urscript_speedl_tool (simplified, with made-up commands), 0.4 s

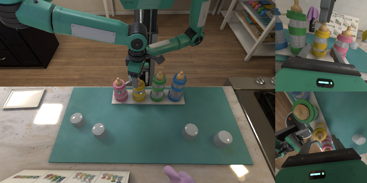R -9 506 450, 0 100 0, -28 0 -96, 73. L -9 598 508, -1 3 -100, -100 -1 1, 75. Base. Camera 668, -2 80 60, 100 2 0

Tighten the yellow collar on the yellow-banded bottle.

right: speedl(in_tool([0.000, 0.000, 0.000, 0.00, 0.00, 0.00]), a=5)
right: rq_move(85)
left: speedl(in_tool([-0.002, -0.010, 0.090, 0.00, 0.01, 0.02]), a=5)
left: rq_move(81)
set_base([0.000, 0.000, 0.000])
